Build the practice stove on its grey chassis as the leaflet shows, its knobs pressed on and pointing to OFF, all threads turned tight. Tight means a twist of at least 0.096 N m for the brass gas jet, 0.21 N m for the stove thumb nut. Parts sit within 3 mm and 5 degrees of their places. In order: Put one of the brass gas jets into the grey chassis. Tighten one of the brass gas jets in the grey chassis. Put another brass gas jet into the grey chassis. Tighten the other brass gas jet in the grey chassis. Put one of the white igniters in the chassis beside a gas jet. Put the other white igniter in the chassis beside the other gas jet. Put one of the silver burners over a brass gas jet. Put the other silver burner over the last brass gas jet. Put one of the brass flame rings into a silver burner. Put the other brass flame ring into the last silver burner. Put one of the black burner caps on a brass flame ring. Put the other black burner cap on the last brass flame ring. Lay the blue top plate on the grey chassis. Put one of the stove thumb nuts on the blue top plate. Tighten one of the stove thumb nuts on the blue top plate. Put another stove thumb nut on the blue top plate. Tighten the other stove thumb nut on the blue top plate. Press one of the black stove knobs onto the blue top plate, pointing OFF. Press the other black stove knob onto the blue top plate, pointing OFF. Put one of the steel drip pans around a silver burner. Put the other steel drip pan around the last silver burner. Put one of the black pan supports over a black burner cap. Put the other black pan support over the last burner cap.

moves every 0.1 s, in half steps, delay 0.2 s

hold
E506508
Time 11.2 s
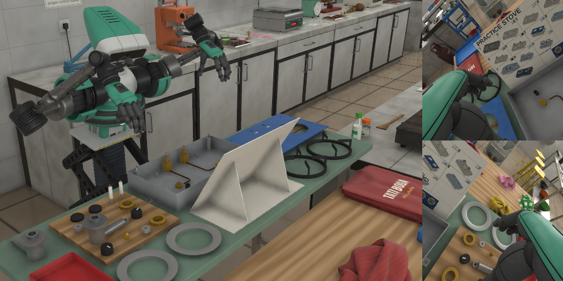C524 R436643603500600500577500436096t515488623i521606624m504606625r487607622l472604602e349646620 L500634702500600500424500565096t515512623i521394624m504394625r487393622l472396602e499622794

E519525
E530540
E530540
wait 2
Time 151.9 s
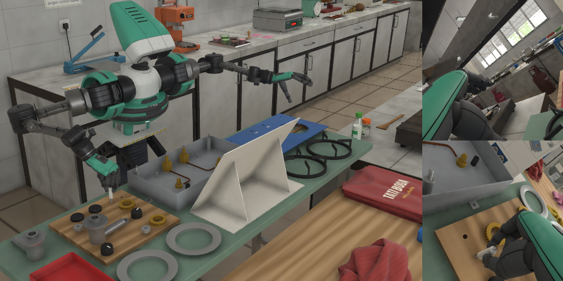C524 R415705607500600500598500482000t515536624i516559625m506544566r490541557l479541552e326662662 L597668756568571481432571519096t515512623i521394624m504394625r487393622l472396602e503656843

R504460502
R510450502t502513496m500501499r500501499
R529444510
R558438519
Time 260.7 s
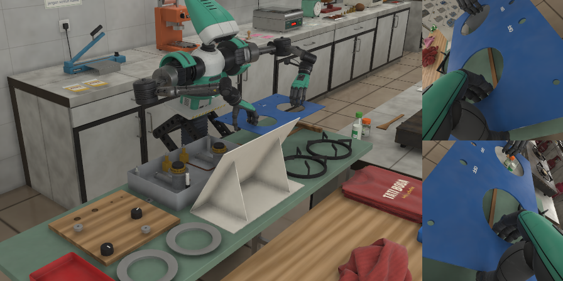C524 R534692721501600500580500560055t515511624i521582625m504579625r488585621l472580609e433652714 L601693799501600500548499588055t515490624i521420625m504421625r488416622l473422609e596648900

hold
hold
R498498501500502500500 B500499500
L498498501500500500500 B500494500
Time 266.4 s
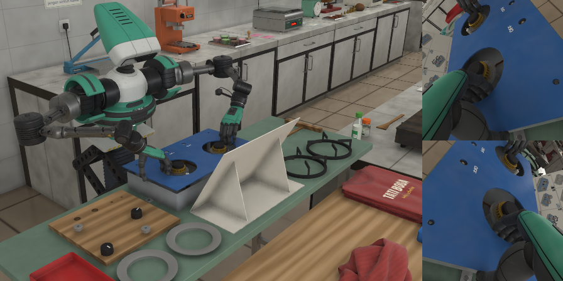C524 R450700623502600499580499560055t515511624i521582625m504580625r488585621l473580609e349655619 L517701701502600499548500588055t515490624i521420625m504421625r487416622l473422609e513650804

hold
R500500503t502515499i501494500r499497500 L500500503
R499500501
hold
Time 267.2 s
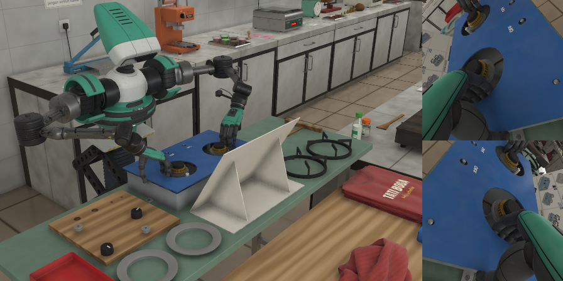C524 R450702623502600499580499560055t515511624i522583625m504580625r487585622l473580609e349655619 L517702701502600499548500588055t515490624i521420625m504421625r487416622l473422609e513650804

Rt503518498
R499496501i500492499
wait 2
R500500503 L499502501t502487500i501506500m499501500r500503499l500501500
R500506503 L499508501
R499510501t502516498i500493500 L499510501
R499508501 L499508499t502484498i500508499
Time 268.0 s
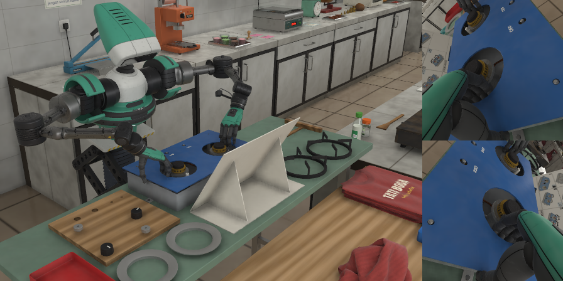C524 R450702623502600498580499560054t515511624i521582625m504579625r487585622l473580609e349655619 L517702701502600499548500588055t515490624i521420625m504421625r488416622l473422609e513650804

R499508501 L499508499t502482498i500509499m500502499
R499508501 L499508501t502481498
L499504501t502483498
Lt502484499i500508500
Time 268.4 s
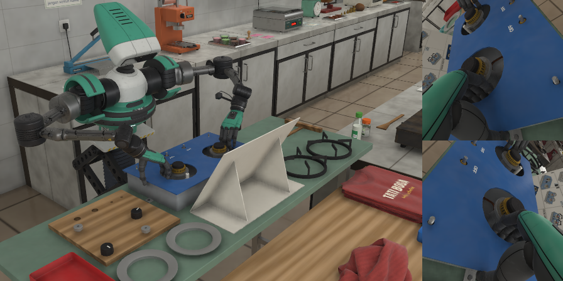C524 R450704623502600498580499560055t515511624i521582625m504579625r487585622l473580609e349656619 L517705701502600499548500588055t515490625i521420625m503421626r488415621l473423609e513651804

Lt502486499i500507500m500501500
R500498500 Lt502487499
R500500500500500500500t502512499i500495500m500497499r500497500 L499500501500500500500t501491500i500505500r500502500
R499500499t501504500i500498500m500499500r500499500 L500500503t500497500i500502500m500501500r500501500
Rt500499500i500501500m500501500r500501500l500501500 L503500503t500501500i500499500m500499500r500499500l500499500
R497498497t500499500i500501500m500501500r500502500l500502500 L503498503t500501500i500499500r500499500l500498500
R497498497500500500500t500498500i500501500m500502500r500502500l500503500 Lt500502500i500499500m500498500r500498500l500497500
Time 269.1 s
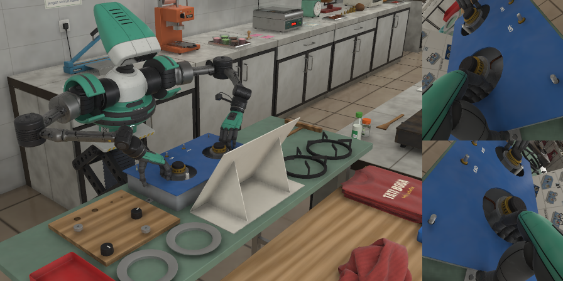C524 R450705623503600498579499561056t515511624i521583625m504580625r488585622l473580609e349656619 L517706701502600499548500588056t515490625i521419626m503421625r488415621l473423609e513651804

Rt500497500i500502500m500502500r500502500 Lt500503500i500499500m500498500r500498500l500497500
R497496500t500494500i500505500m500507500r500505500l500507500 Lt500505500i500494500m500493500r500495500l500493500
R499484501t500494500i500507500m500510500r500508500l500511499 L499486501t500506500i500491500m500489500r499491500l500489499
R500472500r500505500l500508499 L499472501t500504500m500492500r499494500
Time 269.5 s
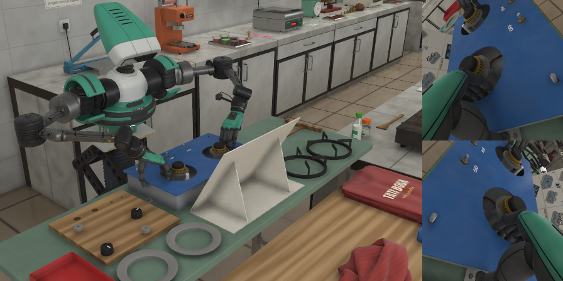C524 R450705622503600499579499561061t515509624i521586625m504583625r488588622l473583609e349656619 L517706702502600499548500588060t515492625i521416626m503418625r488412621l473420609e513651804

R500464500i500501500m500503500r500501500 L500462500i500498500m501497500r500499500l500496500
R500460500r500497500 L500458500r500504500
R501454501i500498500m500499500r500497500 L500454500l500499500
R501456501 L499456501t500499500r500502500l500498499
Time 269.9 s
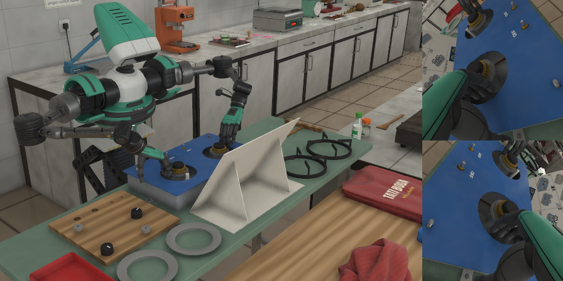C524 R449699622503600499580499561074t515503624i521592625m504592625r488594622l472593608e349655619 L517700702502600499548500588074t515498625i521408626m504409625r488406622l473409608e513651804

R499472501 L499470501
R499488501
hold
Ll499497499
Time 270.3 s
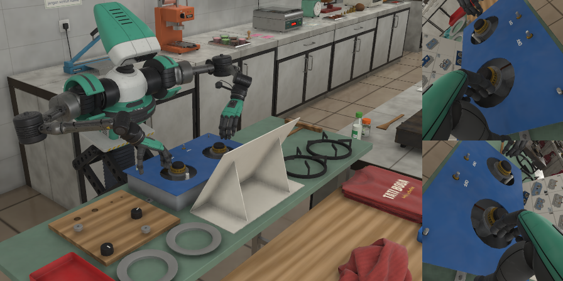C524 R449692623503600498580499561073t515503624i521591625m504591625r488592622l472593608e349654619 L517693702502600499548500588074t515497625i521409626m504409625r488409622l473410609e513649804

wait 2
Ri500501500
Rt500496500i500505500m500502500r500493499l500498501
Rt500491500i501508500m501507500r500474491l502480503
Rt500488499i502509500m501512500r501455470l506455491
Rt500489499i502509499m502512500r502459451l507449464
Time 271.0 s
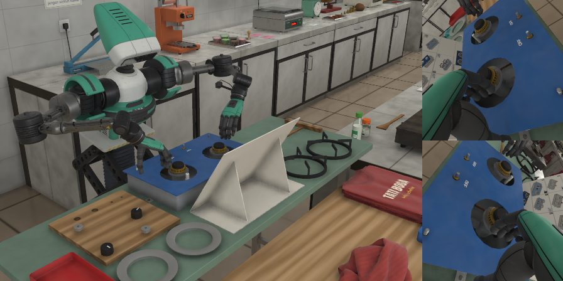C524 R449692623503600498580499561074t515503624i521591626m504591625r488591622l472593608e349654619 L517693702502600499548500588073t515497625i521409626m504409625r488409622l473409608e513649804

Ri501506499r502478460l502471452
Rr501495478l500494465
Rl500502487
Rr500501496l501501496
